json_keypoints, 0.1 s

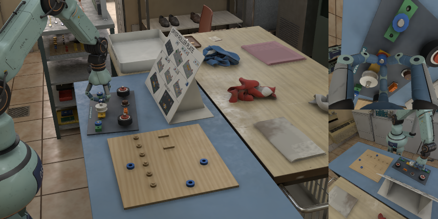R 369 412 890, -1 1 -100, 99 -13 -1, 19, tips 0 -22 132, 14 9 133, -13 8 133. Base. Camera 260 -1212 1685, 20 86 -47, 97 -25 -4
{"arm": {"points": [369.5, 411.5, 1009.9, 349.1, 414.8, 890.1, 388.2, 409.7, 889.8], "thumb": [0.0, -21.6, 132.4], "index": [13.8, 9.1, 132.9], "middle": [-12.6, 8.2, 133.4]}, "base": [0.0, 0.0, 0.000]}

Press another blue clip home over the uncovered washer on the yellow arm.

{"arm": {"points": [369.5, 411.7, 1002.9, 356.5, 413.8, 883.0, 380.8, 410.6, 882.9], "thumb": [0.0, -12.1, 127.1], "index": [2.8, 1.4, 124.8], "middle": [-1.6, 1.8, 125.2]}, "base": [-0.1, 0.0, 0.000]}
